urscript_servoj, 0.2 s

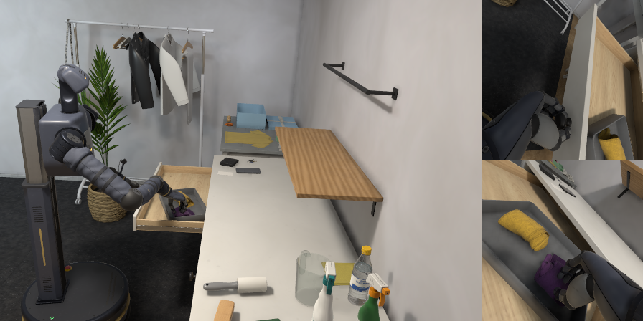R joints 53 22 -88 94 16 -60 66, 526 -1 43, 8 3 -100, 92 37 9, 16, tips 15 31 124, 21 62 126, 4 62 125, -12 63 122, -28 65 109. L joints -42 13 1 120 -13 -32 152, 357 272 30, 89 -36 -29, -7 -72 69, 17, tips 15 -32 123, 21 -62 124, 3 -64 124, -13 -62 122, -27 -63 110. Torso joints 651. Base. Camera 442 -1902 1042, 19 92 -35, 98 -18 6
servoj([0.9309, 0.3793, -1.5423, 1.6375, 0.2862, -1.0396, 1.1461]) # right
rq_move(214) # right
set_thumb([0.015, 0.031, 0.124]) # right
set_index([0.021, 0.062, 0.126]) # right
set_middle([0.004, 0.062, 0.125]) # right
set_ring([-0.012, 0.063, 0.122]) # right
set_little([-0.028, 0.065, 0.109]) # right
servoj([-0.7259, 0.2327, 0.0190, 2.0980, -0.2259, -0.5544, 2.6590]) # left
rq_move(211) # left
set_thumb([0.015, -0.032, 0.123]) # left
set_index([0.021, -0.062, 0.124]) # left
set_middle([0.003, -0.064, 0.124]) # left
set_ring([-0.013, -0.062, 0.122]) # left
set_little([-0.027, -0.063, 0.110]) # left
set_torso([0.651])
set_base([0.000, 0.000, 0.0000])

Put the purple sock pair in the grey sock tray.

servoj([0.9437, 0.3622, -1.5387, 1.6046, 0.3164, -1.0296, 1.1276]) # right
rq_move(210) # right
set_thumb([0.015, 0.031, 0.125]) # right
set_index([0.021, 0.062, 0.125]) # right
set_ring([-0.012, 0.062, 0.122]) # right
set_little([-0.028, 0.064, 0.109]) # right
servoj([-0.7291, 0.2446, 0.0209, 2.0965, -0.2168, -0.5532, 2.6588]) # left
rq_move(251) # left
set_thumb([0.017, -0.064, 0.108]) # left
set_index([0.020, -0.050, 0.121]) # left
set_middle([0.005, -0.048, 0.114]) # left
set_base([0.000, 0.000, -0.0002])
